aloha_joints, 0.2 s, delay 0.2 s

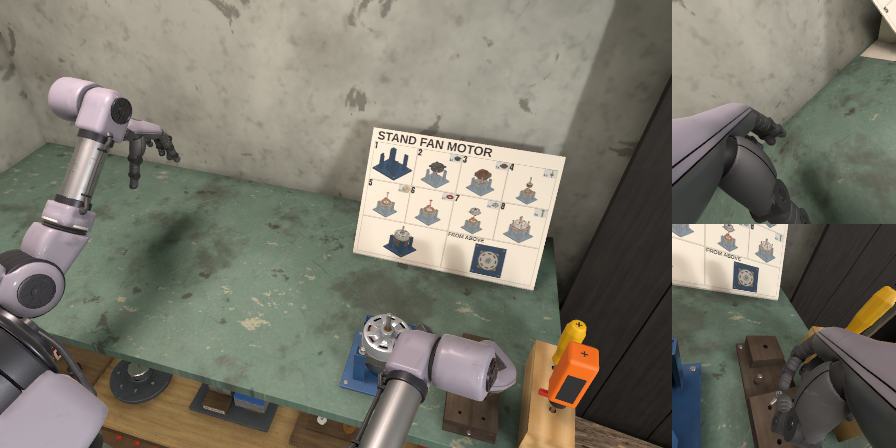R joints 5 41 89 30 -57 37, 518 -543 69, 11 17 -98, 86 -51 0, 0, tips 15 35 108, 21 53 110, 5 45 64, -12 42 58, -28 39 52. L joints 34 -17 99 -17 -96 -3, 597 177 236, 0 0 -100, -100 0 0, 96, tips 15 12 123, 26 -105 124, 5 -106 125, -16 -106 122, -40 -102 103. Torso joints 738. Base. Camera -10 -533 810, 69 32 -64, 44 -90 2
[0.591, -0.292, 1.734, -0.293, -1.673, -0.047, 1.00, 0.015, 0.012, 0.123, 0.026, -0.105, 0.124, 0.005, -0.106, 0.125, -0.016, -0.106, 0.122, -0.040, -0.102, 0.103, 0.086, 0.721, 1.551, 0.525, -0.991, 0.639, 0.00, 0.015, 0.035, 0.108, 0.021, 0.053, 0.110, 0.005, 0.045, 0.064, -0.012, 0.042, 0.058, -0.028, 0.039, 0.052, 0.738, 0.000, 0.000, 0.000]

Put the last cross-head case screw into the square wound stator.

[0.591, -0.293, 1.734, -0.294, -1.672, -0.047, 1.00, 0.015, 0.012, 0.123, 0.026, -0.105, 0.124, 0.005, -0.106, 0.125, -0.016, -0.106, 0.122, -0.040, -0.102, 0.103, 0.051, 0.609, 1.822, 0.214, -1.298, 1.012, 0.00, 0.016, 0.039, 0.106, 0.021, 0.049, 0.107, 0.005, 0.045, 0.064, -0.012, 0.042, 0.058, -0.027, 0.039, 0.052, 0.738, 0.000, 0.000, 0.000]
